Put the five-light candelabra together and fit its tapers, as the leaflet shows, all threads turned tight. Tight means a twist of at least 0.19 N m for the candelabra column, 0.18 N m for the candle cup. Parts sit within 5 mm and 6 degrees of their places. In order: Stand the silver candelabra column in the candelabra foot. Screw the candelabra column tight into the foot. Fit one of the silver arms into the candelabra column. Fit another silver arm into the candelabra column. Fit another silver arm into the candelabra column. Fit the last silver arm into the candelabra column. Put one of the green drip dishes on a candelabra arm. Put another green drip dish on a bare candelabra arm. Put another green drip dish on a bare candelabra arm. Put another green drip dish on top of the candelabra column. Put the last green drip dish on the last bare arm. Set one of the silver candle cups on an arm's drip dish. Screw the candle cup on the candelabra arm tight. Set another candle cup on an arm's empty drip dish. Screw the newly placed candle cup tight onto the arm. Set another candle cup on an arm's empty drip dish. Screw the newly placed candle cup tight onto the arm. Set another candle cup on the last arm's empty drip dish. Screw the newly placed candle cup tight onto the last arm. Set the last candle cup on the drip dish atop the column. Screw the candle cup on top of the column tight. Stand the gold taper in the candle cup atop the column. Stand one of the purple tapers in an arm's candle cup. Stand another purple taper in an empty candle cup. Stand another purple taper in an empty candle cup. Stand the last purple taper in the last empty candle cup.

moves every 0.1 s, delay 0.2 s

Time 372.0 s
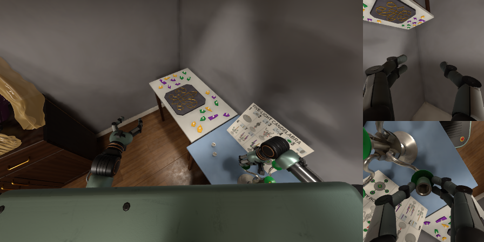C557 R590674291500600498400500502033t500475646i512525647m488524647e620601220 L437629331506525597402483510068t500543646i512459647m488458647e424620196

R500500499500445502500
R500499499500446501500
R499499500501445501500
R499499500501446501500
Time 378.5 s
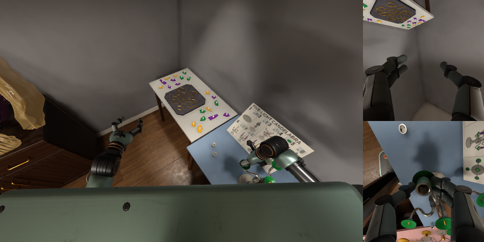C557 R590674291500600497591502541031t500475646i512523646m488524646e619602220 L437629331506525597402483510068t500543646i512459647m488458647e424620196

R499499499500447501500
R499499500500448501500
R500500500500447501500
R500500500500448501500
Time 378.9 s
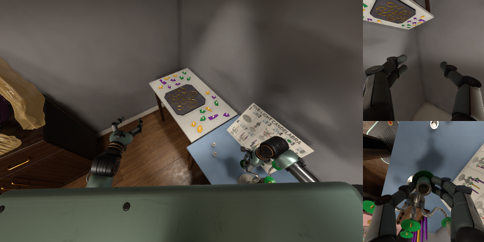C557 R590674291500600497537502593032t500475646i512524647m488524646e619602220 L437629331506525597402483510068t500543646i512459647m488458647e424620196

R499499499500447501500
R499499499500448501500
R500499499500448501500
R500499500500447502500
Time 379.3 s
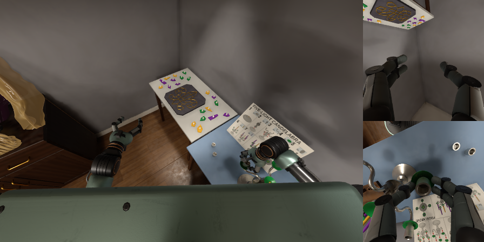C557 R590674291500600498463502593032t500475646i512524647m488524646e619602219 L437629331506525597402483510068t500543646i512459647m488458647e424620196

R500499500500448502500
R499500500500446501500
R499500499500446501500
R499499499500448501500
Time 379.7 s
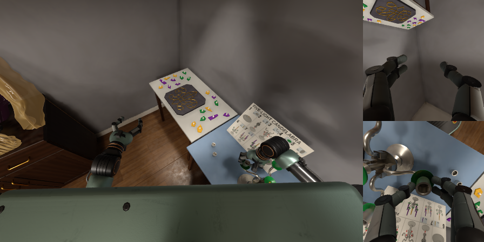C557 R590674291500600498409501541032t500475646i512524647m488524646e620601220 L437629331506525597402483510068t500543646i512459647m488458647e424620196

R500499499500448501500
R499499499500452501500
R499499500500468501500
R499499500
